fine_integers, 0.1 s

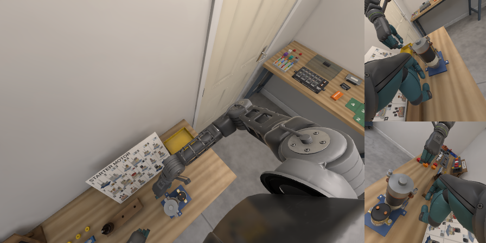R 265 17 214, -5 0 -100, 7 100 -1, 7, tips 17 31 107, 18 63 108, 6 43 74, -10 40 66. L 198 238 188, -2 0 -100, -10 99 0, 6, tips 18 -32 106, 18 -62 108, 6 -44 74, -10 -40 65. Base. Camera 200 -46 1026, 28 -32 -90, -75 -66 0
26539,1674,21448,-1029,-30929,78,660,1712,3145,10670,1770,6286,10796,632,4323,7423,-996,4017,6608,19849,23761,18843,1627,-31136,-47,618,1797,-3180,10635,1780,-6234,10791,643,-4360,7384,-992,-3986,6548,0,0,0

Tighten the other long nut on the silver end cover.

23914,4322,21850,457,-30762,9,639,1694,3135,10647,1728,6290,10786,628,4324,7383,-998,4017,6568,21061,27871,17943,3818,-31134,-84,611,1785,-3174,10632,1779,-6215,10779,636,-4297,7380,-991,-3986,6558,-6,-21,0
